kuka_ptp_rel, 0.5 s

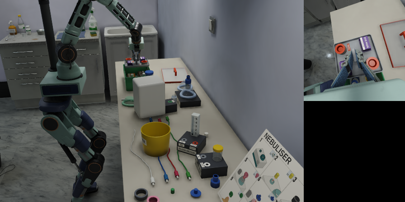R joints -20 24 2 114 51 42 70, 430 323 167, -3 56 -83, 100 5 0, 11. Torso joints 347. Base. Camera 399 -1680 793, 6 90 -43, 100 -8 -2

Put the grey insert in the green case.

PTP_REL {A1 -0.30, A2 1.17, A3 0.58, A4 -0.08, A5 0.60, A6 -1.01, A7 -0.70}
GRIP(7.1)
